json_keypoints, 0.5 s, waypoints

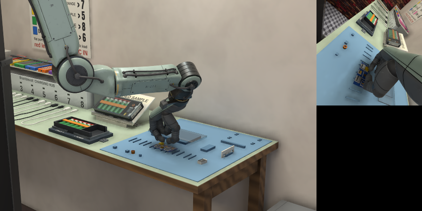R 352 327 14, 15 6 -99, -82 56 -9, 3, tips 22 40 129, 24 72 130, 8 52 90, -13 49 80. Camera 739 -1201 596, -25 93 -28, 96 26 0
{"arm": {"points": [334.1, 319.6, 132.1, 361.6, 320.3, 14.7, 342.3, 333.4, 12.6], "thumb": [22.3, 39.7, 128.5], "index": [24.4, 72.3, 129.9], "middle": [8.1, 52.2, 89.7], "ring": [-13.3, 48.7, 80.0]}}

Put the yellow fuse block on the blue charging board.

{"arm": {"points": [338.6, 316.5, 113.2, 366.6, 317.0, -4.1, 346.5, 330.5, -6.3], "thumb": [22.4, 40.0, 128.9], "index": [23.1, 74.6, 132.9], "middle": [8.1, 52.1, 89.5], "ring": [-13.3, 48.7, 80.1]}}
